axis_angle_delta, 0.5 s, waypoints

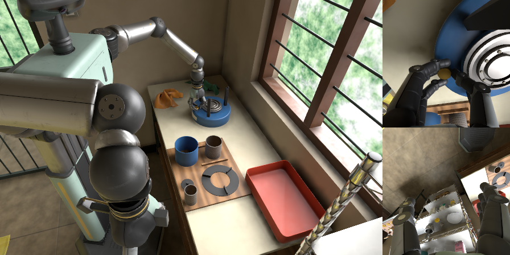R 434 -512 585, 0 0 -100, 0 100 0, 126, tips 0 -75 145, 23 74 147, 0 74 147, -23 74 147. L 434 558 87, 1 -1 -100, 99 14 1, 23, tips 0 17 143, 23 -1 142, 0 -23 147, -23 -3 143. Base. Camera 552 -708 1089, -9 73 -68, 99 12 1

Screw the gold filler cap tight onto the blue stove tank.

right position: -0.1 0.0 0.0; rotation: 0.55 -0.82 -0.16 0.1
left rotation: 0.49 0.85 -0.17 0.3; gripper: 0.8; thumb: 0.0 -2.1 -0.9; index: 0.0 0.2 0.0; middle: 0.0 2.5 -0.9; ring: 0.0 -0.3 0.2
base: 0.0 0.0 0.0
